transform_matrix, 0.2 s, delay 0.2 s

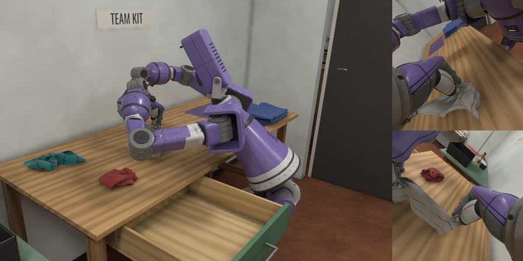R 562 -12 968, 0 0 -100, 36 93 0, 0, tips 15 39 125, 22 50 125, 5 50 126, -13 47 122. L 398 51 964, 0 1 -100, 36 93 0, 0, tips 15 -38 125, 21 -49 125, 4 -49 126, -13 -47 121. Base. Camera -69 1446 1491, 19 -92 -35, -98 -21 3
right matrix: -0.933 0.360 0.002 0.562 0.360 0.933 -0.004 -0.012 -0.003 -0.003 -1.000 0.968; gripper: 0.000; thumb: 0.015 0.039 0.125; index: 0.022 0.050 0.125; middle: 0.005 0.050 0.126; ring: -0.013 0.047 0.122
left matrix: -0.932 0.363 -0.005 0.398 0.363 0.932 0.007 0.051 0.007 0.004 -1.000 0.964; gripper: 0.000; thumb: 0.015 -0.038 0.125; index: 0.021 -0.049 0.125; middle: 0.004 -0.049 0.126; ring: -0.013 -0.047 0.121
base: 0.000 0.000 0.000

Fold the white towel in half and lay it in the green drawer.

right matrix: -0.939 0.344 0.002 0.563 0.344 0.939 -0.004 -0.018 -0.003 -0.003 -1.000 0.971; gripper: 0.001; thumb: 0.019 0.076 0.107; index: 0.018 0.028 0.115; middle: 0.005 0.040 0.120
left matrix: -0.941 0.338 -0.005 0.398 0.338 0.941 0.006 0.041 0.007 0.004 -1.000 0.967; thumb: 0.020 -0.072 0.108; index: 0.019 -0.029 0.115; middle: 0.005 -0.038 0.120
